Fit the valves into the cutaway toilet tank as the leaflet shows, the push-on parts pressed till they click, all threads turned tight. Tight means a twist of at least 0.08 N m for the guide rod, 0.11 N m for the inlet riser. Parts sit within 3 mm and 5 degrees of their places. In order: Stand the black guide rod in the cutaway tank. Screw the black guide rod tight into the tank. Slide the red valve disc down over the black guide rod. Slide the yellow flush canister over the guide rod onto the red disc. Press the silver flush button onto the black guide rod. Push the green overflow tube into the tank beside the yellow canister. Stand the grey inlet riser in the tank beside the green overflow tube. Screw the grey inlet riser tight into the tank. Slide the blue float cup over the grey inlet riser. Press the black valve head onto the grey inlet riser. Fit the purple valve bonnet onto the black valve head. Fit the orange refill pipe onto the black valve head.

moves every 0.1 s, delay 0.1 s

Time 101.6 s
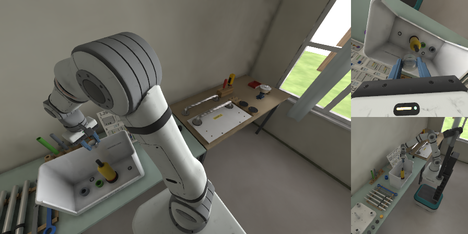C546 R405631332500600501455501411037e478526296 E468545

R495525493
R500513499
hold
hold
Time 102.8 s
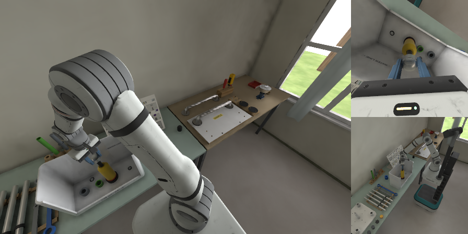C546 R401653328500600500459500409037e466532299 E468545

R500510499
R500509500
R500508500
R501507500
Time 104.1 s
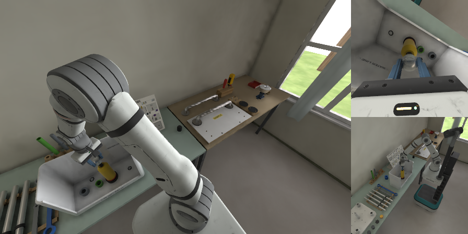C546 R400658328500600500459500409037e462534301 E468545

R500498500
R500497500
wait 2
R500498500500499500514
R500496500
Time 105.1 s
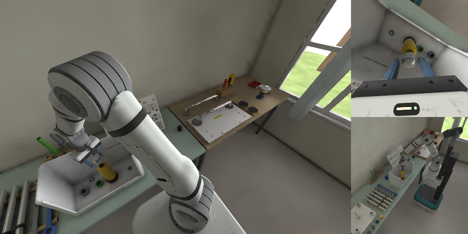C546 R401652328500600500459500409051e467531299 E468545

R487466525500508500500
R482472535500511499500
R479476539500512499500
R478476540500511500500
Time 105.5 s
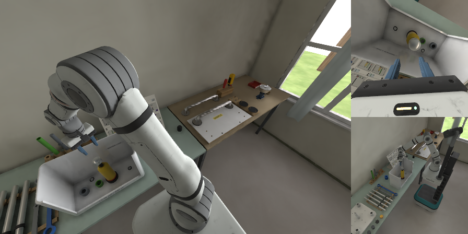C546 R396639337500600500449500414047e467532301 E468545

R479475540500510500500
R479475540500510500500
R478476540500510500500
R478476539500510501500
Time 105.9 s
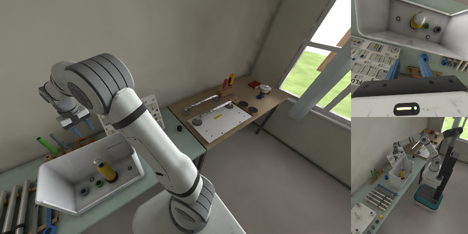C546 R387629355501600500436500423047e462537309 E468545

R479476539501510501500
R479475540501510500500
R479476539501509500500
R480478536500508500500
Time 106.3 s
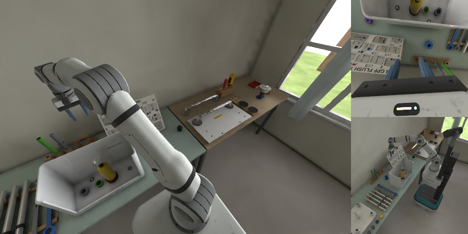C546 R377617374500600500424500435047e452551321 E468545

R485483528500506500500
R489488519500504501500
R494494509
R499498503501501500500
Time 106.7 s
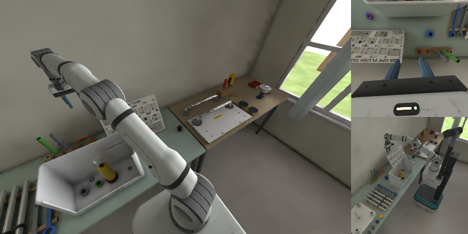C546 R372611384500600500419500441047e446563329 E468545

hold
R500499500500500500500
hold
R500500500
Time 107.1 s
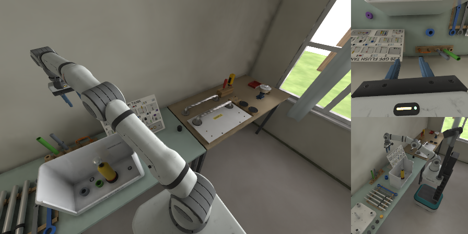C546 R372610385500600500419500441047e446563329 E468545

hold
hold
R500500499
hold
hold
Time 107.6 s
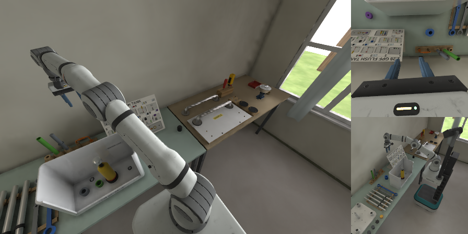C546 R372611385500600500419500441047e446563329 E468545

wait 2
B500500504
B500500510
B500500519
B500500529
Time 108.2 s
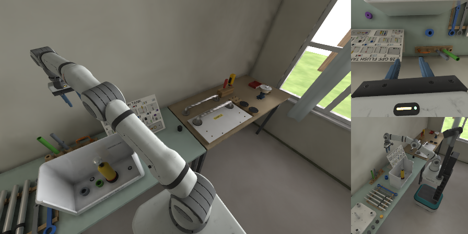C546 R372611385500600500419500441047e446563329 E468545

R499499497 B500501538
B500502546
B501503555
B501504563
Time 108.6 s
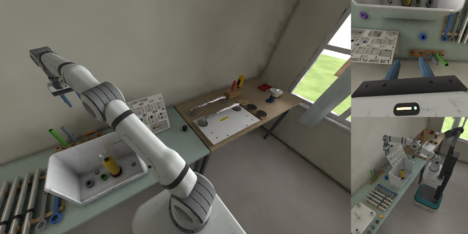C546 R371611384500600500419500441047e446563329 E468545

R499500499 B501505570
B501506577
B501508582
B501510587
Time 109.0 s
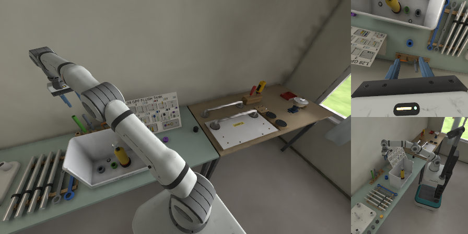C546 R371611384500600500419500441047e447563330 E468545

R500500499 B502512592
B503515596
B504518597
R499500500 B506521594
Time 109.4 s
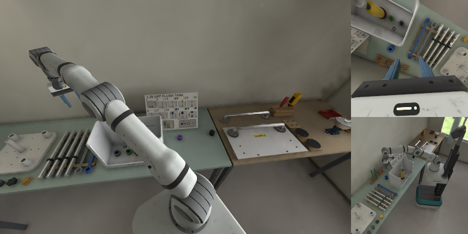C546 R371610384500600500419500441047e445563328 E468545

B506523592
B507526592
B507529591
B508532591
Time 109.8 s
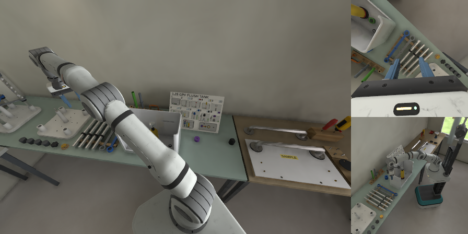C546 R371610384500600500419500441047e447563330 E468545

B508535592
B509538591
B508540589
B507542588
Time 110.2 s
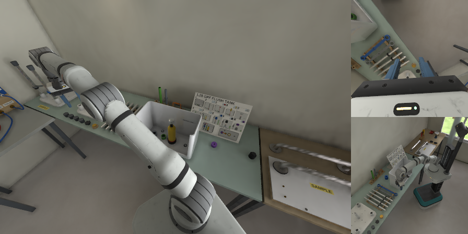C546 R371611384500600500419500441047e447563330 E468545

B507545583
B507549576
B505551574
B504553571
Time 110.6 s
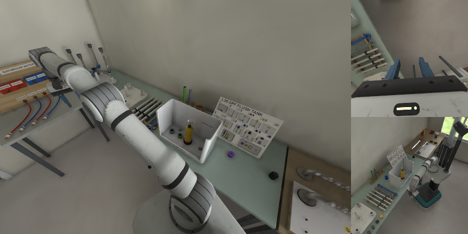C546 R371611384500600500419500442047e447563330 E468545

B504556561
B503559554
B502561550
R500499500 B502563543
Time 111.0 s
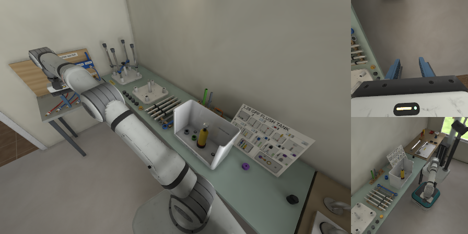C546 R371611384500600500419500441047e446563329 E468545

B501565537
R500500501 B500566531
R501500501 B499567523
B498569515
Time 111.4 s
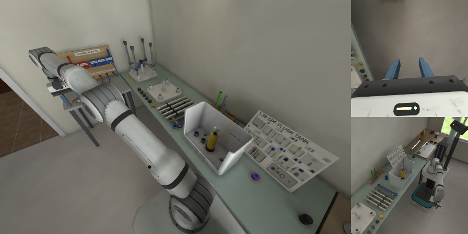C546 R371611384500600500419500441047e446564329 E468545

B498570506
B497571497
R501500501 B499571490
B505571493
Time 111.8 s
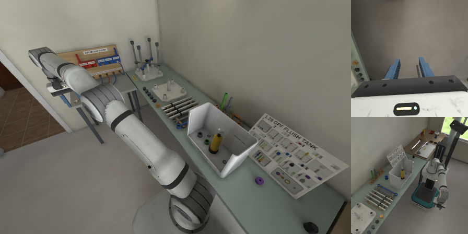C546 R371611384500600500419500442047e445564328 E468545

B514571496
B523571489
B530570486
B536570484
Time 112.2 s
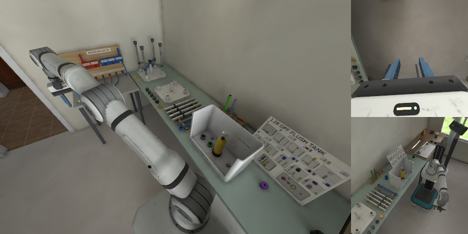C546 R371611384500600500419500441047e446564327 E468545

B541569483
B544569482
B545568482
R501499500 B544568482
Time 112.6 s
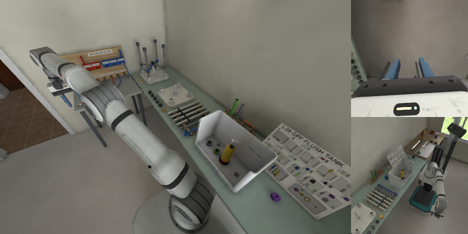C546 R371611384500600500419500441047e447564326 E468545

B541567481
B537567481
B532566481
B526566481
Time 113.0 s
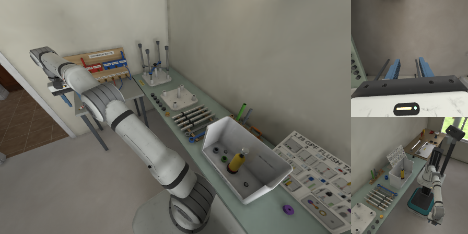C546 R371611384500600500419500441047e446563328 E468545

B518566481
hold
B503566477
B501565479
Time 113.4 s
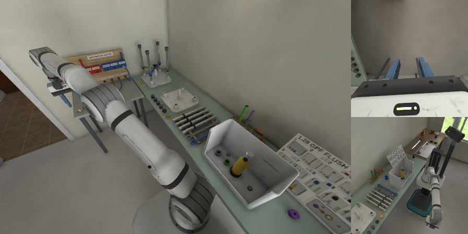C546 R372611385500600500419500441047e445564328 E468545

B501564486
B502564483
B504563469
B505563452
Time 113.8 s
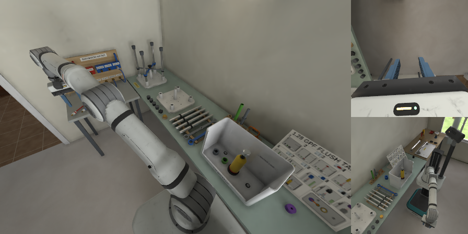C546 R371610384500600500419500441047e445563329 E468545

R501501502 B505563433
B505562417
R502500503 B503561410
B502559408
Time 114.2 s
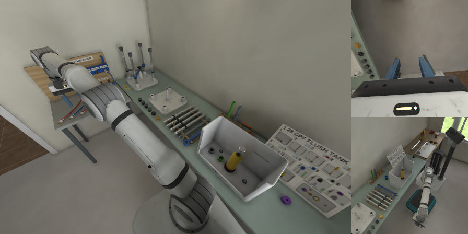C546 R372611385500600500419500441047e444563327 E468545

R501499500 B502555410
B503552411
B504549397
R501501501500501500500 B504548381
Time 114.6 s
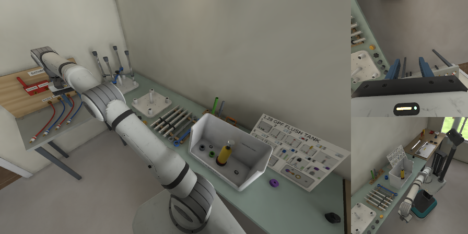C545 R372610385500600500419500441047e446563329 E468545

R502501503 B503546371
B502543371
R500499499 B502536383
B504531388
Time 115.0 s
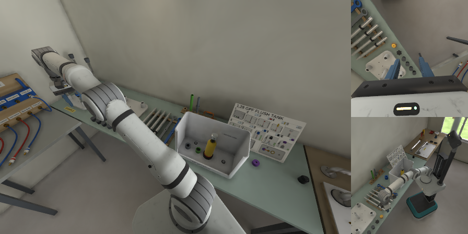C546 R372611385500600500418500442047e446563329 E468545

B506527386
B507524380
B507521372
R501500501 B508518369
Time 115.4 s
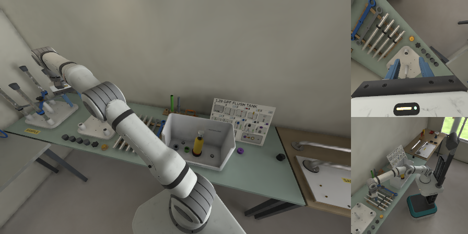C546 R372611385500600500419500442047e445563327 E468545

B508515372
B508510378
B510506384
B511502389
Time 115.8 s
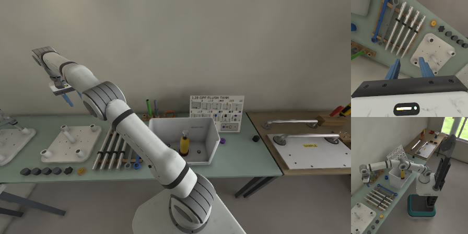C546 R372611385500600500419500442047e446563329 E468545

B511500392
B511497398
B511494406
R500500500 B510491414
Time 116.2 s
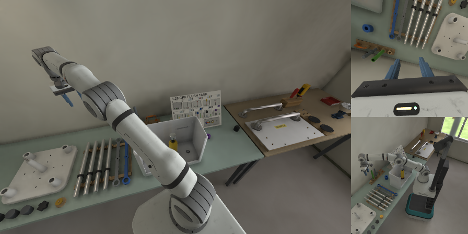C546 R372611385500600500418500442047e445563327 E468545

B509489424
B507486435
R500500499 B506484448
B505481459
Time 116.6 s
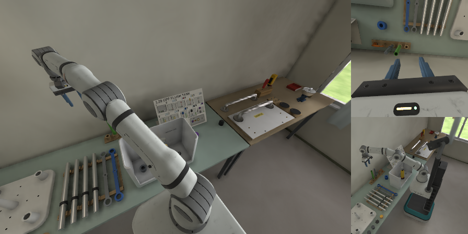C546 R372611385500600500418500442047e445563327 E468545

R499500499 B503480470
R499500499500499500500 B501479479
B500477485
hold
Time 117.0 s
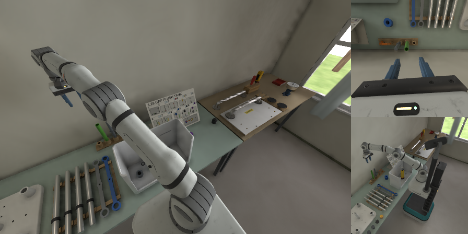C546 R372611385500600500419500441047e446563329 E468545

R500500500
R500499498
hold
hold
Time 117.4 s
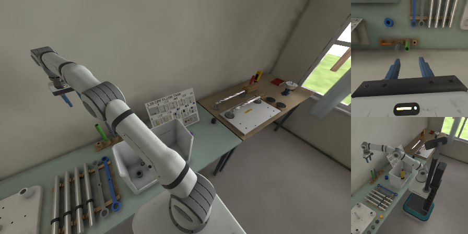C546 R372611385500600500419500441047e446563329 E468545

hold
hold
R500509502 B500500500
R500521504
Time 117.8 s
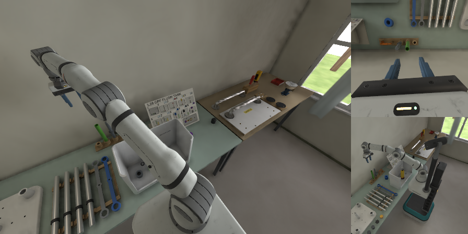C546 R372611385500600500419500441047e446563329 E468545

R499535508500501500500
R498545509500501500500
R498552510500502500500
R498554511
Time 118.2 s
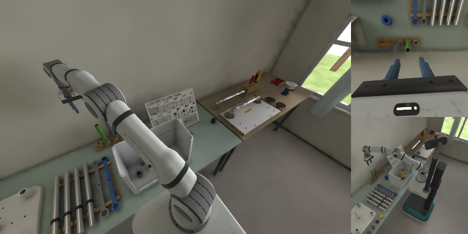C546 R371627388500600500418500442047e445565330 E468545

R499553509
R499550508500501500500
R499539505
R500528502
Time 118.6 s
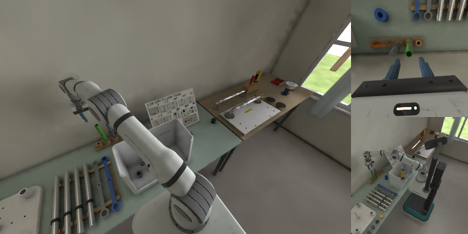C546 R371651392500600499417500444047e442574334 E468545

R500513500
hold
R500499500
hold
R500501500
R500507500
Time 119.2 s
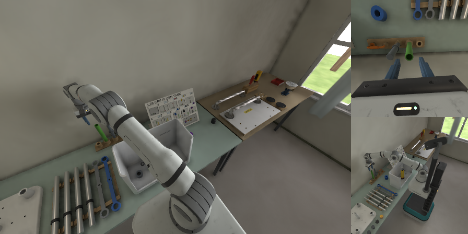C546 R371654392500600500417500444047e442575335 E468545

R500514500
R501520500
R501522500
R500521500
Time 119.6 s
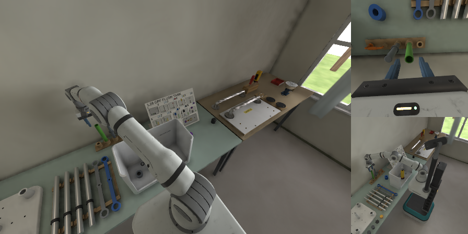C546 R371661392500600500417500444047e441578336 E468545

R500517500
R500510500
hold
hold
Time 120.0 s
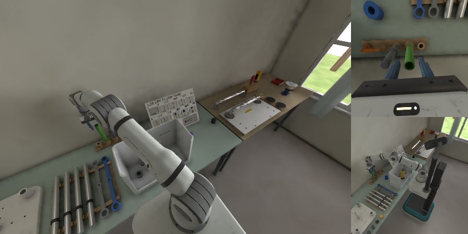C546 R371667392500600500417500444047e440580336 E468545

R500500500500500500460
R500500500500500500460
R500500500500500500460
hold
R501499500500500500462
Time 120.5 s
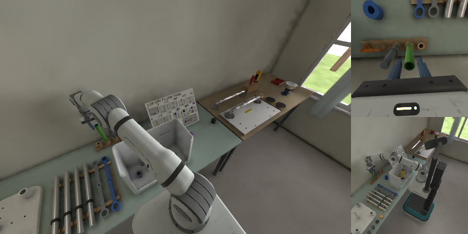C546 R371667392500600500417500444029e440580336 E468545

hold
hold
hold
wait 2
R500490499
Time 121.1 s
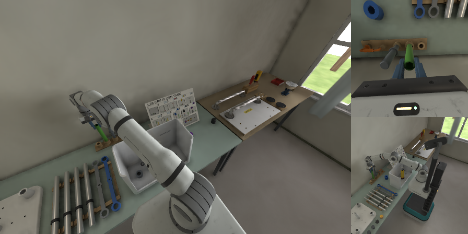C546 R371667392500600500417500444024e440580336 E468545

R500479499
R500465500
R501456500500499500500
R504449498
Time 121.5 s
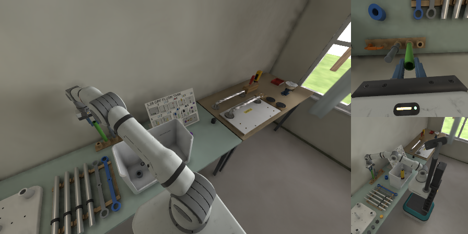C546 R371657392500600500417500444024e442577335 E468545

R508446495500498500500
R515447491500498500500
R521450488500498500500
R528454485
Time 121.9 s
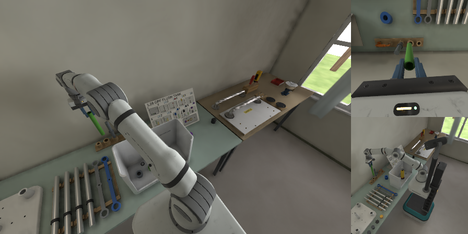C546 R375635390500600500419500442024e446565332 E468545

R533458482500499500500
R537464479
R539467477500499499500
R541469477
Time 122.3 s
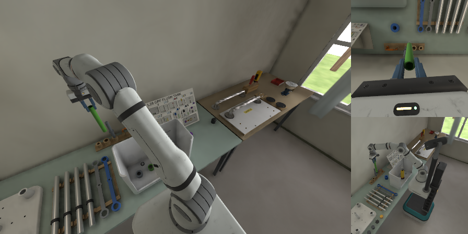C546 R389618382499600500420500440024e459546323 E468545

R542470477
R542470477
R541470477499499500500
R541471477
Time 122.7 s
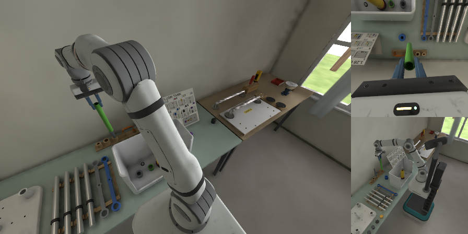C546 R407605372500600500420500440024e474532312 E468545

R542472477
R543473476
R544476475
R546481475500501499500
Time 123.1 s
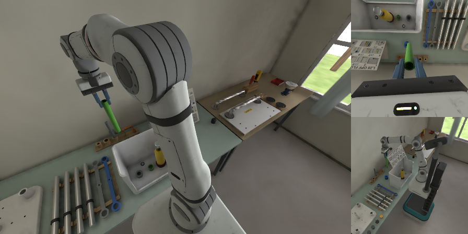C546 R427592360499600500420499439024e495521296 E468545

R547487474
R547497474
R545509475
R540525478500500500500
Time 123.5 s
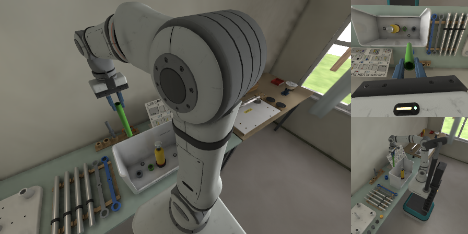C546 R444589350500600500420500440024e507518285 E468545

R533537482
R524546487500499500500
R516550491
R510553494500499499500
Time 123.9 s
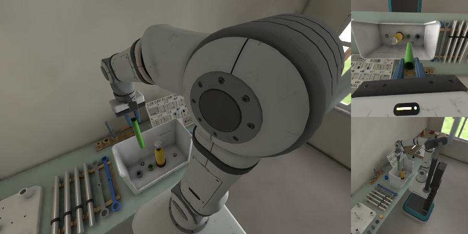C546 R458609342499600500421500439024e515518275 E468545

R506554497500498499500
R503555499500498500500
R501555500500498500500
R500553500500498500500
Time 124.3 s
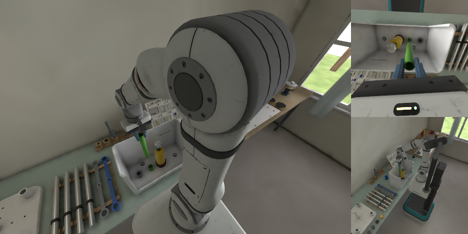C546 R460630341500600500422500437024e511518281 E468545

R500550500500498500500
R500540500
R500527500500499501500
R500513499
